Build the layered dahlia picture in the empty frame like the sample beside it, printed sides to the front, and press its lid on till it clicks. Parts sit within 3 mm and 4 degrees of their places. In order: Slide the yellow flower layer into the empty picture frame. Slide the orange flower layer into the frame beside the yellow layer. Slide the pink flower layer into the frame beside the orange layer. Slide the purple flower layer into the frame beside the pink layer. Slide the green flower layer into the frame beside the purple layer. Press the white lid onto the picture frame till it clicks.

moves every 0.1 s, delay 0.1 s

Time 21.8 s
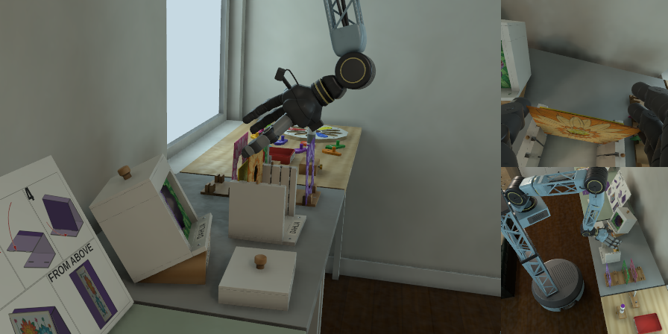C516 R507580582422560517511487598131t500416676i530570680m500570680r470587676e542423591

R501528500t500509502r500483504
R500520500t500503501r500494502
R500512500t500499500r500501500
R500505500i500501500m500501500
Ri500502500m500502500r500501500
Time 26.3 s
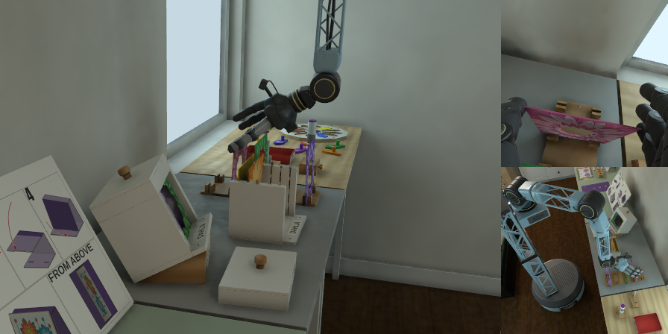C516 R497592649420556519513486598147t500411676i530580678m500581678r470587678e561439616

Rt500518505i500492502m500492502r500489503
R496500501499500498500t500516504r500488503
R492499502499500495500i500496501m500496501r500485503
R494496502r500483504
R498492500500500498500t500512502i500498500m500498500r500481504
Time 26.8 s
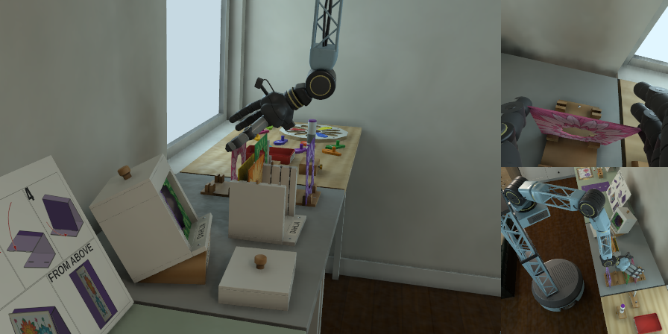C516 R495592649422559518512486598134t500417678i530573680m500574680r470588676e560437615

R501485499
R500476499e499477495
R500468498e500470494
R501462496e502464493
R502457493
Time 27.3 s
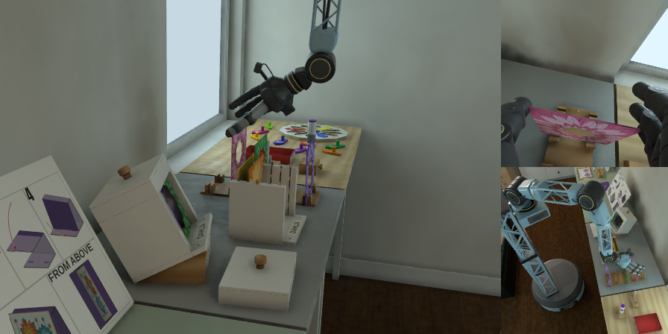C516 R495580649422560519513486598133t500417677i530571680m500573680r470588676e560427613

R503455488
R504456481r500480505
R505461475
R507467469
R508473464e498471480
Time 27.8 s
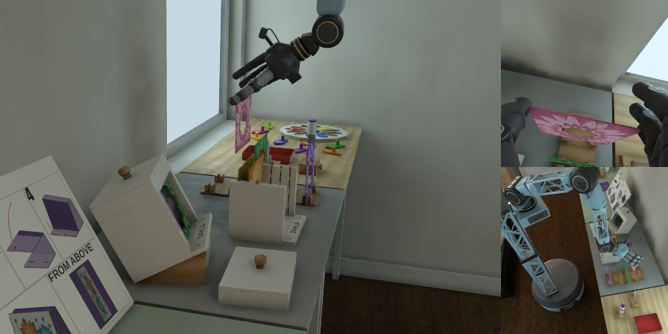C516 R497559641423560519513486598133t500417677i530571680m500573680r470588676e562403606

R510481458e494478479
R510487454e493484480
R511492453e491490481
R511496452e489494482
R511499451e487498483
